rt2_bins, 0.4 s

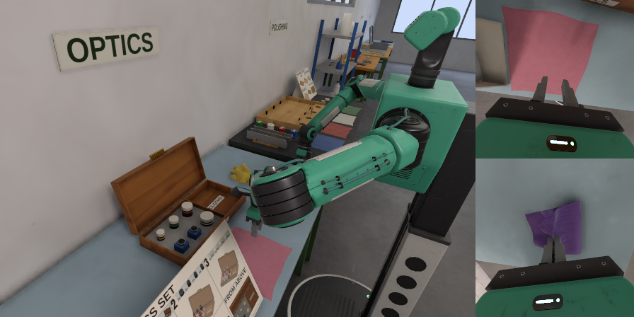R 430 -275 63, 1 28 -96, 3 -96 -28, 2. L 412 308 121, 0 -1 -100, 0 -100 1, 30. Base. Camera 155 1039 829, 38 -79 -48, -88 -46 6

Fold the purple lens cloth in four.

0 127 156 111 144 127 130 255 128 128 128 128 128 128 185 128 128 128
